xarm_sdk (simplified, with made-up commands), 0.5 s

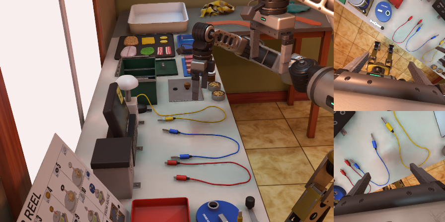R 339 -417 153, 9 5 -100, -67 -74 -9, 110. L 338 -47 398, 0 0 -100, 0 -100 0, 110. Base. Camera 909 698 769, -32 -81 -49, -92 39 -4
right.set_servo_cartesian([338.7, -417.1, 153.2, -174.6, -1.8, -42.5])
right.set_gripper_position(850)
left.set_servo_cartesian([338.1, -47.2, 398.0, 180.0, 0.0, 0.0])
left.set_gripper_position(850)
base.move(0.0, 0.0, 0.0)

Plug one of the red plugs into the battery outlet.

right.set_servo_cartesian([397.2, -343.3, 151.6, -177.8, -16.0, -39.2])
left.set_servo_cartesian([338.0, -47.0, 397.8, 180.0, 0.0, 0.0])
